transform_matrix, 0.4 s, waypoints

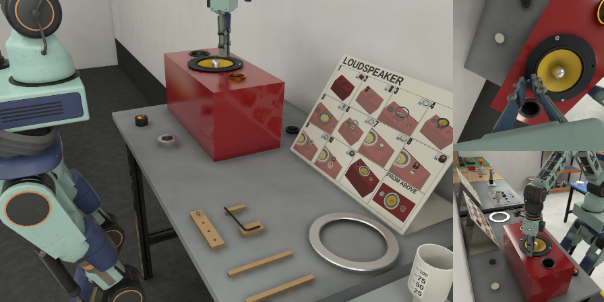R 566 191 226, 0 0 -100, -69 -73 0, 16. Base. Camera 16 -979 549, 38 80 -47, 90 -43 0
matrix: 0.728 -0.686 0.001 0.566 -0.686 -0.728 -0.005 0.191 0.004 0.003 -1.000 0.226; gripper: 0.016
base: 0.000 0.000 0.000

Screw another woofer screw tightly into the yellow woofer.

matrix: 1.000 -0.015 -0.001 0.565 -0.015 -1.000 -0.005 0.191 -0.001 0.005 -1.000 0.226; gripper: 0.000
